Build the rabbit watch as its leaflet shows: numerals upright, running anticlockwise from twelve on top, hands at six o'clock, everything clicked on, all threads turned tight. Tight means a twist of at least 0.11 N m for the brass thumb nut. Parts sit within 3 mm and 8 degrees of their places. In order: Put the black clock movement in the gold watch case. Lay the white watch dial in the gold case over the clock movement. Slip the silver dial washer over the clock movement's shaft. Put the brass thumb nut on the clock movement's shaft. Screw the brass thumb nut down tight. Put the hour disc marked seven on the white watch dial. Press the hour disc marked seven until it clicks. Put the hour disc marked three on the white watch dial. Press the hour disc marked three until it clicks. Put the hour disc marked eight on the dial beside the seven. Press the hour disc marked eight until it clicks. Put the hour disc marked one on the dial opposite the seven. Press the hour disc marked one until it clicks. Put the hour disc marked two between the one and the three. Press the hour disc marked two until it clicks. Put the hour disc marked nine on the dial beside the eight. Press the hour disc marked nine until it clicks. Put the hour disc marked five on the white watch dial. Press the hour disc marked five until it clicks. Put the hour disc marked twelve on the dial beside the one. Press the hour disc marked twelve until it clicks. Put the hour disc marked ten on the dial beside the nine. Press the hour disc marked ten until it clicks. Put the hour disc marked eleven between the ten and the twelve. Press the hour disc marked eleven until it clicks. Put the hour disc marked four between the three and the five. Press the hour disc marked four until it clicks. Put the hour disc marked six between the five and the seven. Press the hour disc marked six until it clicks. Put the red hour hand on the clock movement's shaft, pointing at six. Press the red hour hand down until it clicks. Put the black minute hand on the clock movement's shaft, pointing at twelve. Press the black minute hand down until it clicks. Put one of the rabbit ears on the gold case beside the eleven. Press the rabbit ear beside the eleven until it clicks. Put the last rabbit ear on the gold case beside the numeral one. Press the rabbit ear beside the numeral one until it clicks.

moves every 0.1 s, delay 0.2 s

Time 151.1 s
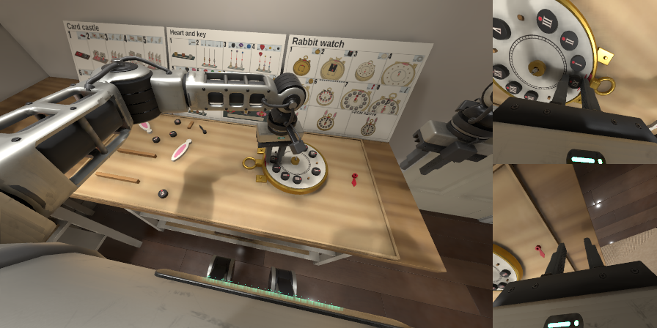C553 R612590314500600500593500464035e628539244 L521600330499600500400499490024e451539317 E510553

L500502500
hold
hold
L500501500500500500511
hold
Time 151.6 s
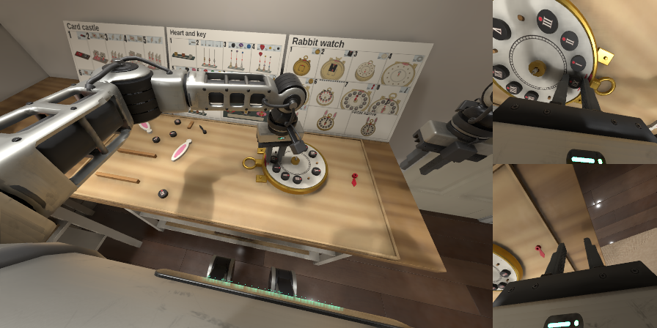C553 R612590314500600500593500464035e628539244 L521600330500600500400500490024e451539317 E510553

hold
hold
L500499500
L500498500
L500495500
L500490500
